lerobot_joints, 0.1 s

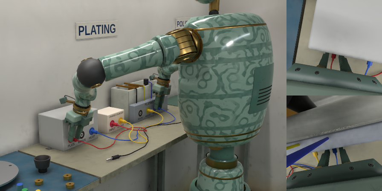R joints 75 49 -93 92 91 -73 -116, 517 -271 54, 17 7 -98, 7 -100 -6, 30. L joints 70 65 -92 106 73 -67 -105, 479 349 54, 32 2 -95, 6 -100 -1, 31. Torso joints 339. Base. Camera -688 1380 578, 60 -76 -22, -78 -62 1
{"right_j1.pos": 75.5, "right_j2.pos": 49.5, "right_j3.pos": -92.7, "right_j4.pos": 92.2, "right_j5.pos": 90.8, "right_j6.pos": -73.3, "right_j7.pos": -116.0, "right_grip.pos": 27, "left_j1.pos": 70.4, "left_j2.pos": 64.5, "left_j3.pos": -92.2, "left_j4.pos": 105.6, "left_j5.pos": 72.5, "left_j6.pos": -67.0, "left_j7.pos": -105.4, "left_grip.pos": 28, "t1.pos": 339.0, "forward.pos": 0.0, "left.pos": 0.0, "turn_left.pos": 0.0}

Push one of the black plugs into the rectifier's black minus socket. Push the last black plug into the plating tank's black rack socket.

{"right_j1.pos": 76.3, "right_j2.pos": 50.9, "right_j3.pos": -92.8, "right_j4.pos": 95.4, "right_j5.pos": 89.7, "right_j6.pos": -74.3, "right_j7.pos": -110.3, "right_grip.pos": 27, "left_j1.pos": 70.9, "left_j2.pos": 65.2, "left_j3.pos": -92.0, "left_j4.pos": 107.3, "left_j5.pos": 72.8, "left_j6.pos": -68.8, "left_j7.pos": -102.7, "left_grip.pos": 28, "t1.pos": 339.0, "forward.pos": 0.0, "left.pos": 0.0, "turn_left.pos": 0.0}
